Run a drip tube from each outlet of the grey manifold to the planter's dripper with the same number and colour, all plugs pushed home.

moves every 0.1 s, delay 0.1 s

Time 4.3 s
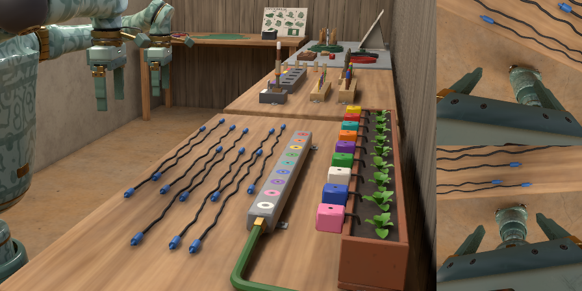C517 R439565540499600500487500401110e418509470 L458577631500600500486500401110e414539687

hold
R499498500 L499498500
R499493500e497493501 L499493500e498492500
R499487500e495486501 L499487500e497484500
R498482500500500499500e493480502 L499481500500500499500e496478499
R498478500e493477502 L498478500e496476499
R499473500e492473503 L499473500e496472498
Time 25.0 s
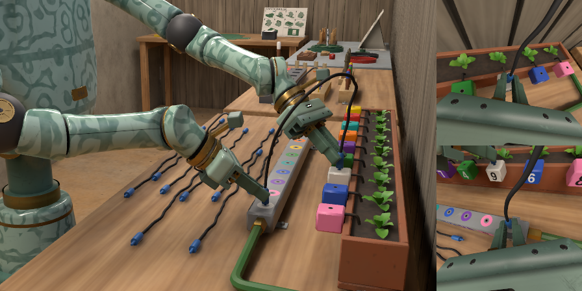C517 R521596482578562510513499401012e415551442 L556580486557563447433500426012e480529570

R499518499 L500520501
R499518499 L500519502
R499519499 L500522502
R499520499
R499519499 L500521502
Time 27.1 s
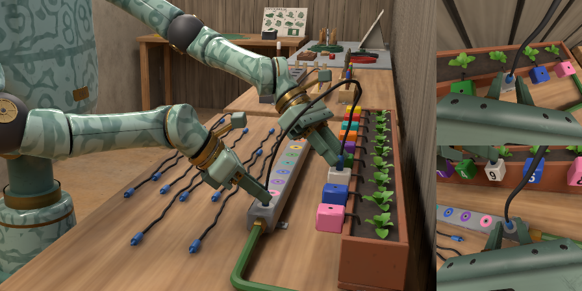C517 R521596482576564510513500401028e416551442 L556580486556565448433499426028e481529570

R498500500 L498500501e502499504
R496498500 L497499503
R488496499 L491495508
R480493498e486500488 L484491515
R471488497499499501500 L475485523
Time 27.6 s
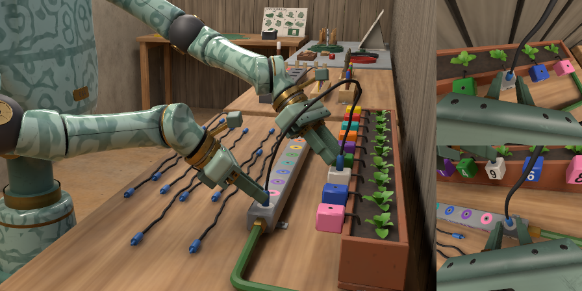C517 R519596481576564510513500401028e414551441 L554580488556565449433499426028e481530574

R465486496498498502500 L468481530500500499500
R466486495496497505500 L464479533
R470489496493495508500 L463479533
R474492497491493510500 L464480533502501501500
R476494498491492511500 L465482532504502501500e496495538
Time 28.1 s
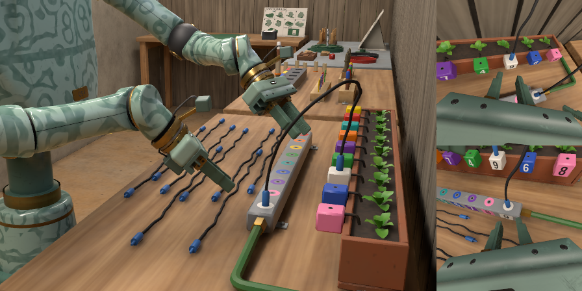C517 R501589479570571509519494402028e404548430 L536570505557564448433500426028e477537603

R477494499490492511500 L467483530508505502500
R477495500490491512500 L469486529512507504500
R478496501490491512500 L472492531515508505500
R478497500490492512500 L475498533516509505500
R477497501489492512500 L475502534517509506500
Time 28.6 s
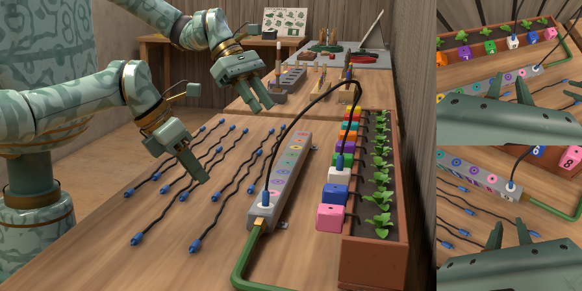C517 R489586479553585505536483408028e407544427 L520563521548576456426510434028e478530617

R477498502489492512500 L476504534517509506500
R478498502490492512500e513495500 L476506534517510506500
R478499502490492512500 L477507534517510506500
R478499502490492512500 L478508534517509506500
R478499503490491512497 L478509534517509506497
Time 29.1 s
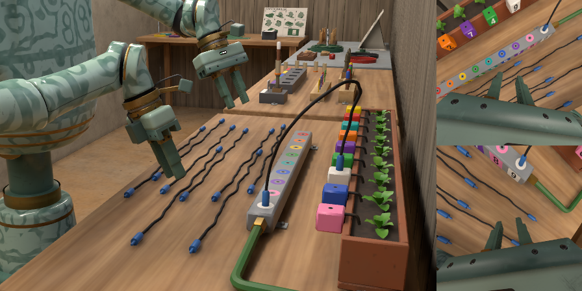C517 R477585480535594495553476419028e412542427 L507566539535590474415520452028e478523626

R477500503490491512497 L478509534517509505497
R478501503489492512500 L478510534517509505500
R478501503489492512500 L479511534517509506500
R478502503490492512500 L479512534517509506500
R479502503490492512500 L479513534518509506500
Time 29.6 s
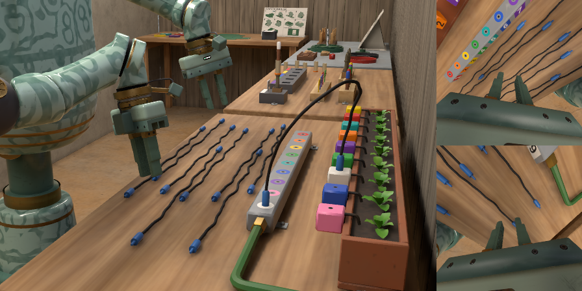C517 R465586481516597481570475433025e419541430 L497571557525597498407523473025e477518632

R479503504490492512496e522488506 L479513533518510506496
R479504504490492511500e526482505 L480514533517509505500
R479505503490492511500e528480506 L480514533517509505500
R480506503490492512500e528481510 L480515531517509506500
R480507503490492512500e528482514 L481516531517509506500
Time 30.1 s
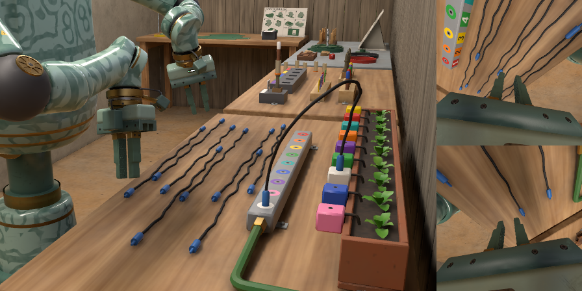C517 R454588483501594465584480449021e432533434 L486579575518595524402520496021e476518634

R481509503490492512500e526484518 L482518530517509505500
R482511503490492512497e523488521 L481520530517509505497
R485512504490492511500e520492524 L482522528516509505500
R486514503491492511500e517496526 L483523526516509505500
R490515502492493510500 L487524522515508504500
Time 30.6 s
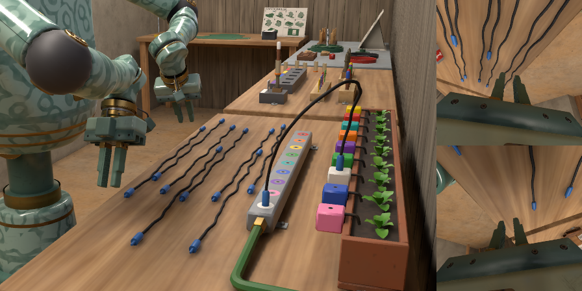C517 R445594485489584448593490465018e443527445 L477589591516586549402509517018e474523633

R494515502493494509500 L490523516513506503500
R497512501495496506500 L494519509509505503500
R498509500496497504500 L496515504506503502500
R499505500 L498508501503502501500
L499503500
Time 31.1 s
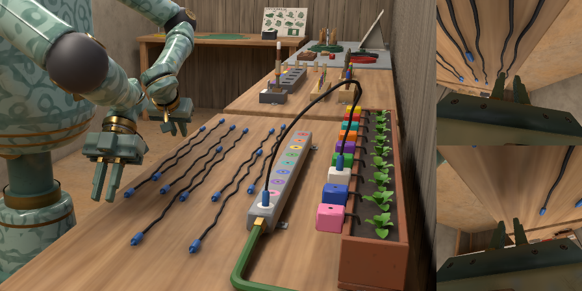C517 R443600485484577438597499474018e445530453 L473600597517576562404500527018e473528628

hold
hold
hold
B500505500
B500514499
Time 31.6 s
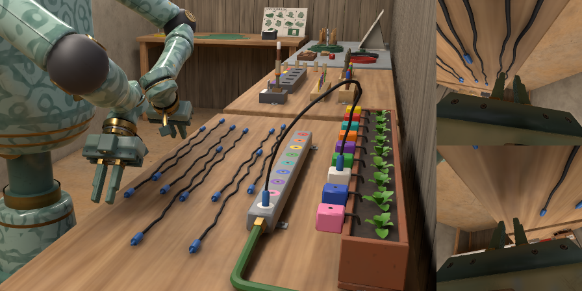C517 R443601486484577438597499474018e445530453 L473600597518576562404500528018e473528629

B499524499
B499533498
B499539498
B499545498
B498547498
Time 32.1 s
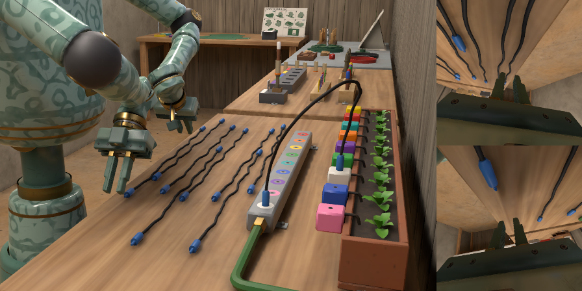C517 R446601500484577438596499474018e448530465 L477600611518576562404500528018e477528641

B498548498
B499546498
B499541498
B499535498
B499527499
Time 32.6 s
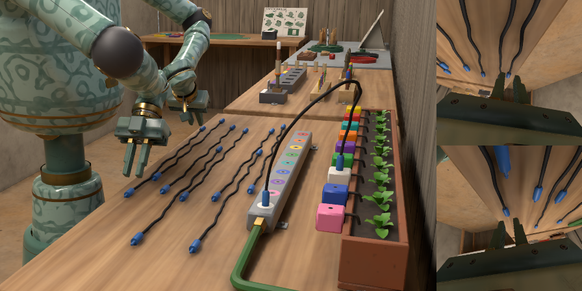C517 R453600524483577438596499473018e454530491 L485600635518577562404500529018e485528667

B499518499
B500508499
hold
hold
hold
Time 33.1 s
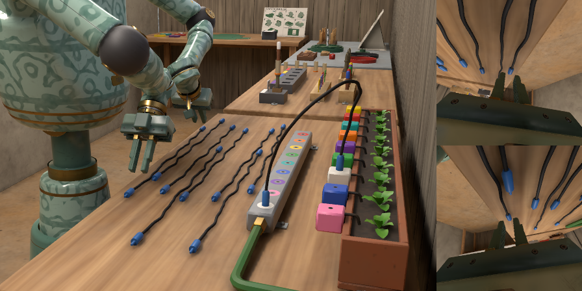C517 R454601528483577438596499473018e455530496 L486600639519577562404500529018e487528671

hold
R497502494 L501503510
R494505485 L503507518500499500500
R492510479500500501500 L503512523
R492514480 L503516523500498500500
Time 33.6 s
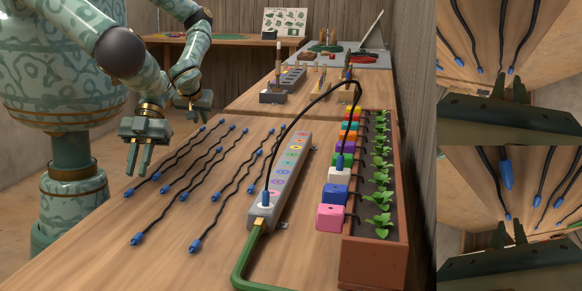C517 R452603523483577438596500473018e452532491 L487603645518577562404500528018e484528676

R495514487 L502516518
R497512494 L501514509
R499509498e492509499 L500510503
R500506499e493508500 L500507500
R500503500e497504501
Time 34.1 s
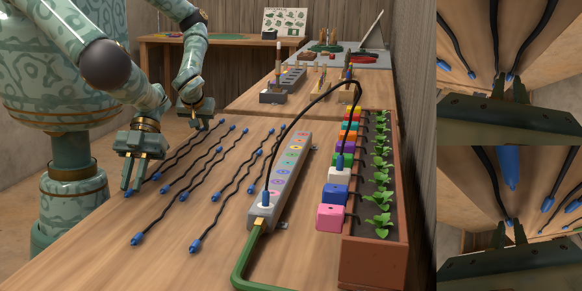C517 R451609520482576438596500473018e447537489 L488610650517577562404500527018e481529678

hold
hold
hold
R500500500500500500482 L499502500500500500482
hold
hold
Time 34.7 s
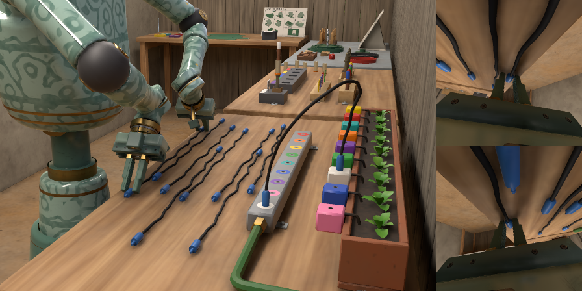C517 R451609520483577438596500473012e447537489 L488610650517576562404500527012e481530678

hold
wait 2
R500492500501501499500 L501491499497499500500
R501483500503502497500 L502479496494498499500
R504473500506505493500 L507465490491495497500
R507468499508507490500 L512457483489493496500
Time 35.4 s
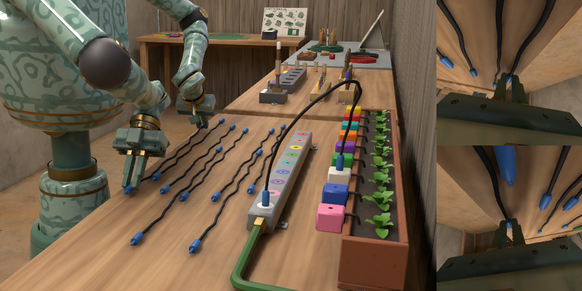C517 R451604520484579441596498471012e449532485 L488604649517580558403503525012e481525682

R511467499509508489500e498478474 L518457476487492496500
R514468498510508490500e495481475 L521460471486492496500
R518470498510508489500e493483477 L523465468486492496500
R520471498509509489500e493484479 L524468466486493496500
R522473498509509489500 L526470463485493496500
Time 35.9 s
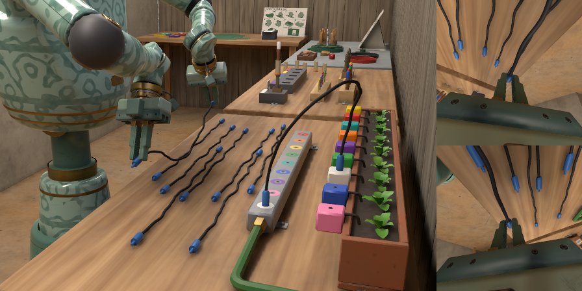C517 R458588519494590457588485456012e446522472 L499583635516590540401514509012e486515683

R523475498510508489500 L526473463486492496500
R526477498510508488500 L527475461486492496500
R528479498510508488500 L527477460485492496500
R529481498509507489500 L527479461485493495500
R530482497509508489500 L528481461485492495500
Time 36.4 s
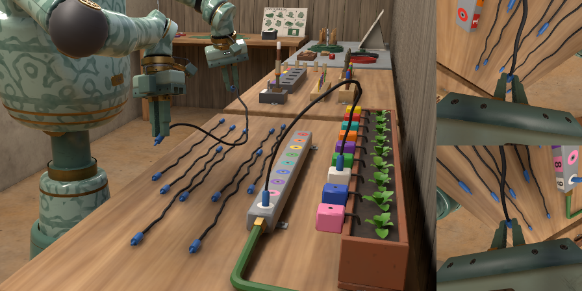C517 R472575518507596474576478439012e441517464 L513570615518597518403520490012e493512676

R530485497510508488500 L528483460486492495500
R531487497510508488500e488506494 L529484459485492496500
R532489497510508488500 L529485459485493495500
R533490498510508488500 L529486458485493495500
R532492498509507488500 L529489459486493495500
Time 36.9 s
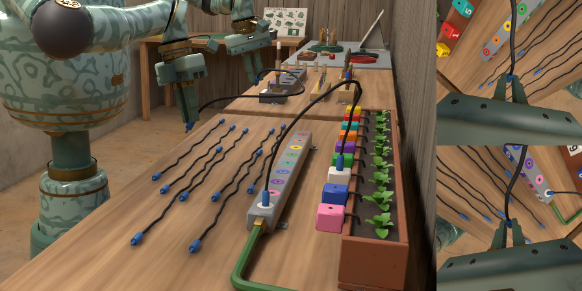C517 R489568516524596489561476425012e436519461 L528561593525597495407522471012e498513665

R533495497509508488500 L529490458486492495500
R533497497510508488500 L529492458485492495500
R533500498510508489500 L529493458485492495500
R533503498510508488500 L530496458486492495500
R533506498510508488500 L530498457486492495500
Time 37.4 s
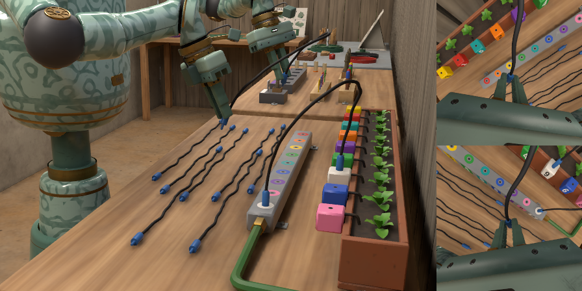C517 R505566515541591499546479414012e434522461 L541556573533592477413519454012e501516654

R532509498510507488500 L530501457485492495500
R530513498510508488500 L529504458485492495500
R527518499510508488500 L529508459486492495500
R524522499509508488500 L528512459486492495500
R520526500509508488500 L526519461486492495500
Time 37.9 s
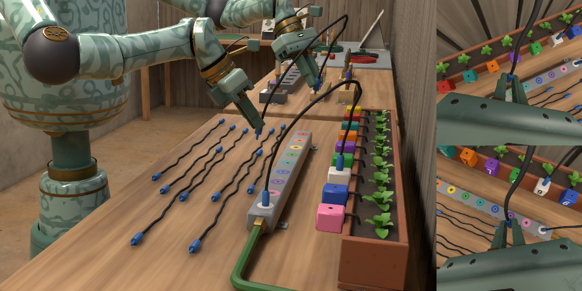C517 R523573513561579508527488405012e431532466 L559557548544580459423510437012e501522633

R516530501510508488500 L524526464486492494500
R510530500509507490500 L519531473488493495500
R505527501507505492500 L512533482490495496500
R502522502504503494500 L506529491493496497500
R500517502502502497500 L501523497
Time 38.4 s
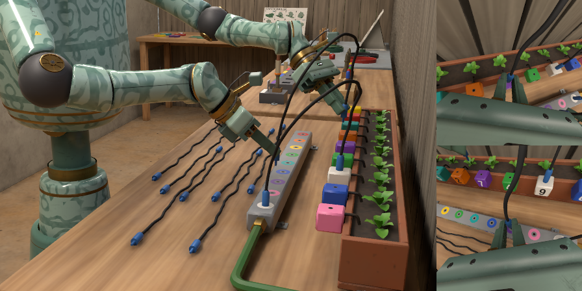C517 R530587512574566510514499401012e425542472 L569571532555566448431500427012e496529619

R499509501 L499513500499499499500
hold
hold
R499500501
hold
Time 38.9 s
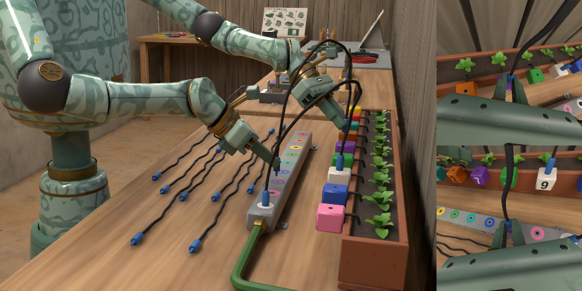C517 R530590513576565510513500401012e425543473 L569575532556564448433499426012e495530618

hold
R502501501 L501500500
R504502501 L503501499
R503503501 L502503499
R500504501 L501504500
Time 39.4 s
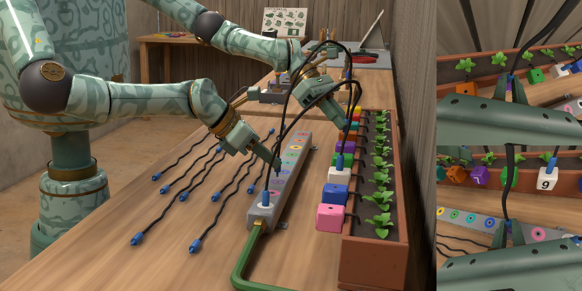C517 R531591513576565510513500401012e426543474 L570576531556564448432499426012e495529617

R499505501 L499505500
R499505500 L499506500
R500506500 L499507500
R500507500 L499507500
R499507500 L499507501
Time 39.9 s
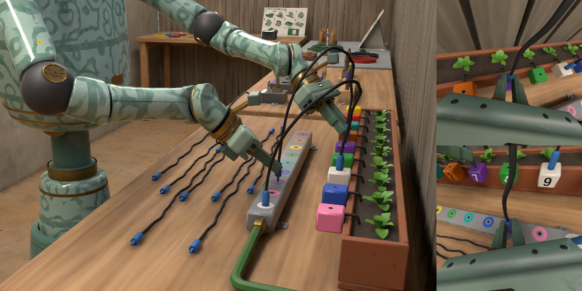C517 R531594513576565510513500401012e426544475 L570579531556564448432499426012e494530615

R499507500 L500508501
R499509500 L500509501
R499510500 L500510501
R499512500 L500513501
R499514499 L500515501
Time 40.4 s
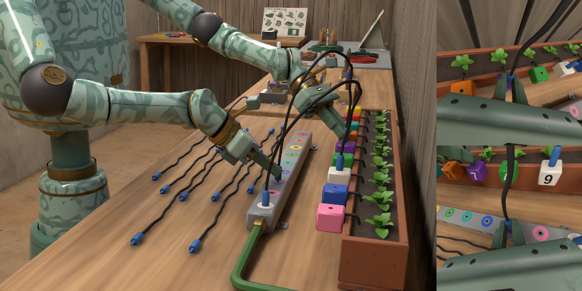C517 R531595513577563510513500401012e425545476 L570580531557563447432499426012e493530614

R499517499 L500517502
R499519499 L500518502
R500519499 L500519502
R499520499 L500522502
hold
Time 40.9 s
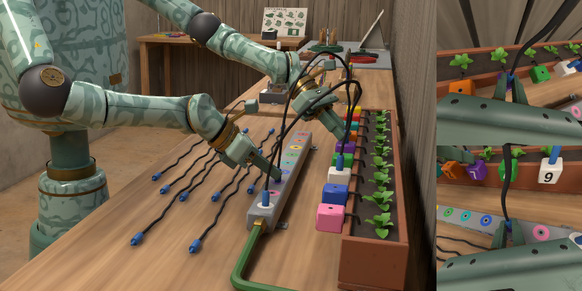C517 R531597513578561510513500401012e425546477 L570581531558561446432499426012e493531613

R500519499 L500521502
R500514500 L500515502
R500507500 L500508501
R500502500 L500502501
R500498501 L500498501
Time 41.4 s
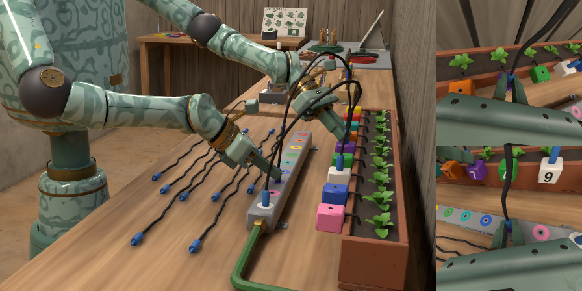C517 R531597513577563510513500401012e425546476 L570582531557563447432499426012e493531615

R500497501 L500497501
hold
hold
hold
hold
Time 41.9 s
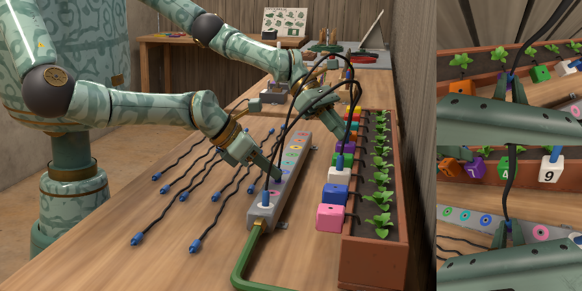C517 R531597513575565510513500401012e426545476 L570581531556564448432499426012e493531614

hold
hold
hold
hold
R499498501500500499516 L499497501500500499516
L499498501
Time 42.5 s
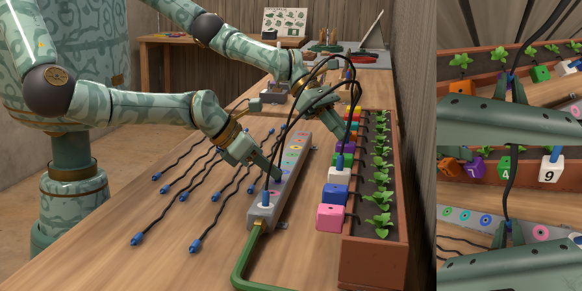C517 R531596513576565510513500401028e426545476 L570581531556564448432499426018e493530614

hold
R498501499 L498501502
R497501499
R495499499 L497499503
R488496499 L490495508
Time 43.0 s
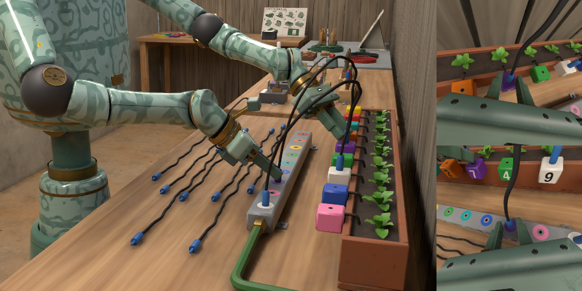C517 R530596513576565510513500401028e425545476 L570581532556564448432500426028e493531616

R481492498 L483491515
R472489497499499501500e480495482 L475486524
R467487496498498502500e478491478 L468481531e495513551
R470489496496496505500 L464480533e493510552
R477491496494494507500 L464480533
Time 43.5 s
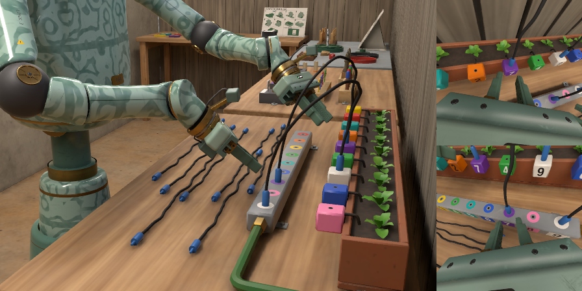C517 R516591511573567510516497401028e416542467 L556573545556564448432499426028e491538638

R484493496492493510500 L465481532502501500500
R488495497490492511500 L468482530504502501500
R490495497490492512500 L472485526508504503500
R491495496490492512500 L477487522511506504500
R491494494490492512500 L481490520514508505500
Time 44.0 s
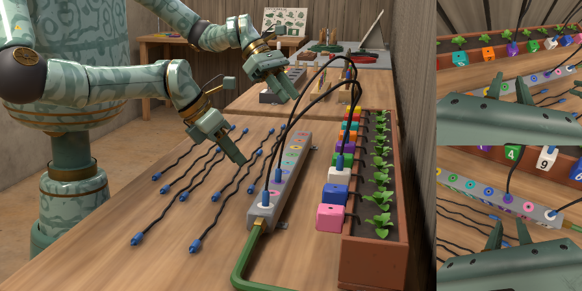C517 R510588509558581507531486406028e420535462 L540565560552570452429505430028e489536655

R491494494490492512500 L485494521516509506500
R492495493490492511500 L489499523517510506500
R493496492490492511500 L491503524517510506500
R494496491490492512500 L494506524517509506500
R495497490490492512500 L496508524517509506500
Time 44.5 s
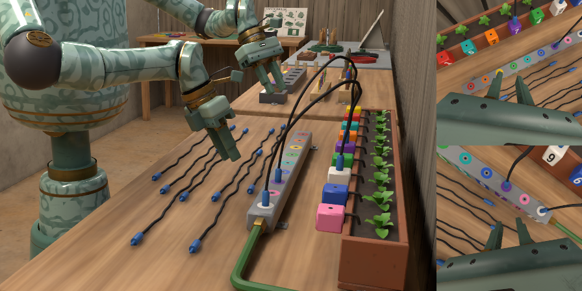C517 R505585505540592498548477415028e427529461 L535565572538587468418516446028e494528659

R497499489490492512500 L497509524517509505500
R498501489490492512497 L497510523517509505497
R500502490490492511500 L498511522517509506500
R501503490490492511500 L500512522517509506500
R501505491490492511500 L500513521517509505500
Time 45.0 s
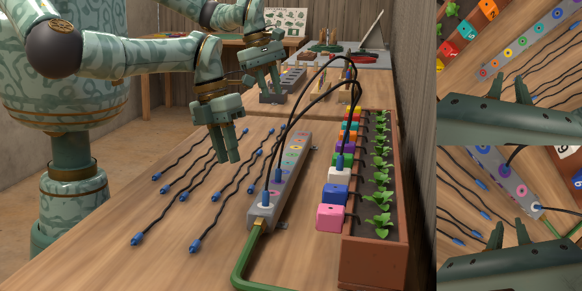C517 R505586500521597486565475429025e435525464 L534571584526596491408522466025e497523658

R501506492490492511500 L500513520516509505500
R501507493490492511500 L500514520516508505500
R502506494490492511496 L501515519517508505496
R502507495490492512500 L502516518517509505500
R502507496490492511500 L502516517516509505500
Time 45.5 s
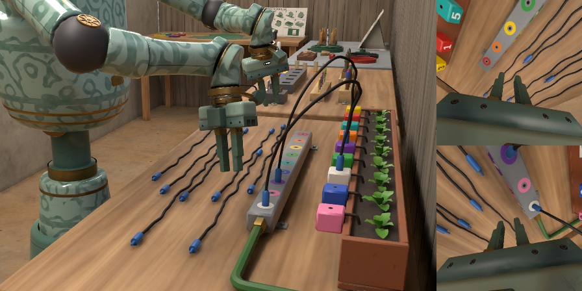C517 R506590496504595470580479444021e444525472 L535579594519597517403521488021e499522653

R502508497490492511500 L502517516516509505500
R502508497490492511500 L501518516517509505500
R502508498490492511500 L501518514517509505500
R502509498490492511497 L502519513516508505497
R502509499490492511500 L501521511516508505500
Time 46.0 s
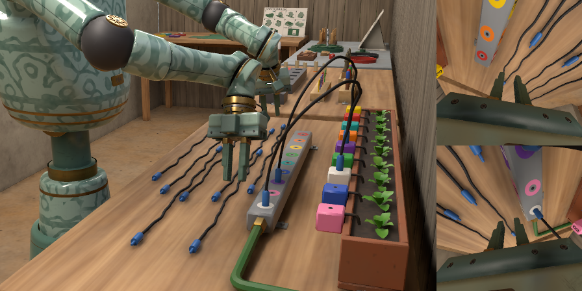C517 R507594495492589455590487458021e451525481 L536587602515590540401513508021e499524647

R502508499490492510500 L501521510516509504500
R501508500491492510500 L501520507515508504500
R500507500492493508500 L501517504512507503500
R500506500494495506500 L500514502509505502500
R500505500496497504500 L499510501506504502500
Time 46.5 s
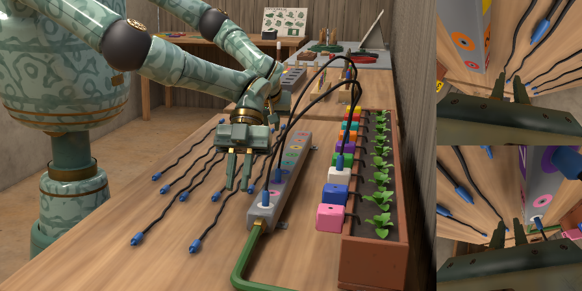C517 R508599495484578439596498473018e457528496 L537598606516578561403502524018e497529633

L499505500
hold
hold
hold
B500503500
B500511500
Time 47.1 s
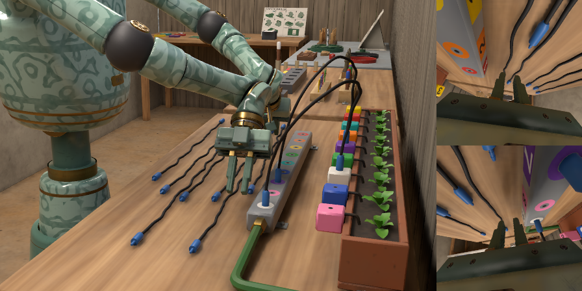C517 R508600495484577438597500474018e458529498 L537600606516577562403500526018e497530631

L500500501 B500523500
B500534500
B500544501
B500549501
B500551501
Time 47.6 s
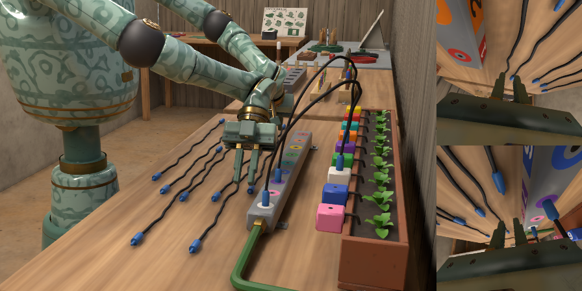C517 R514600513484577438597499474018e463529516 L543600624516577562403500525018e502530649

B499549500
B499544500
B500536500
L499499499 B500525501
B500512501
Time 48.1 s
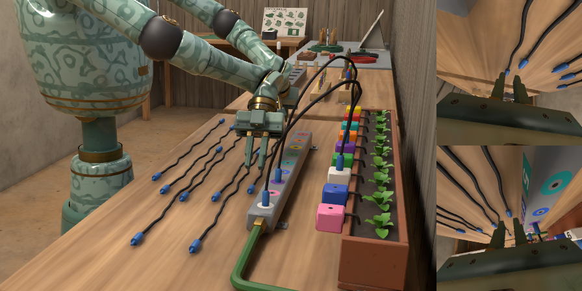C517 R519600532484576438597499474018e469529534 L549600644516577562403500525018e507530667

hold
hold
hold
hold
R498502493 L503503509
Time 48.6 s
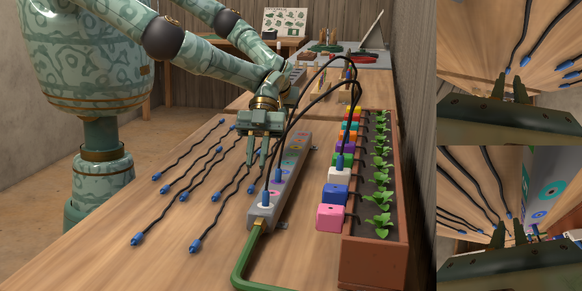C517 R520600534484577438597499474018e470529537 L549600645516577562403500525018e508530670

R495506484 L505506516
R494512479 L506511521
R495516481 L506515522
R497515488 L505516516500501500500
R498512495500499500500 L502513508
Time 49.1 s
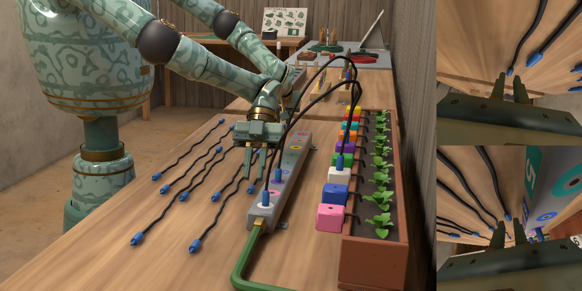C517 R518606525484577438597500474018e467531534 L552606654516577562403500525018e507532674

R499509498 L500510502
R499507499 L499507500
hold
hold
hold
